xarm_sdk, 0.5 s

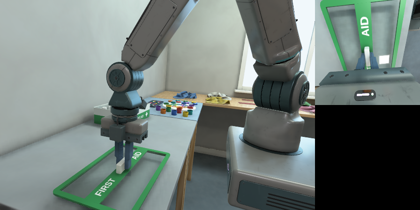R 433 223 847, 0 0 -100, -100 -3 0, 14. Base. Camera 214 600 1097, 33 -92 -20, -94 -35 6
arm.set_servo_cartesian([432.8, 222.6, 846.6, 179.8, -0.1, -88.4])
arm.set_gripper_position(106)
base.move(0.0, 0.0, 0.0)

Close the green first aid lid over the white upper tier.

arm.set_servo_cartesian([493.0, 121.5, 906.9, 179.9, 0.0, -88.9])
arm.set_gripper_position(77)
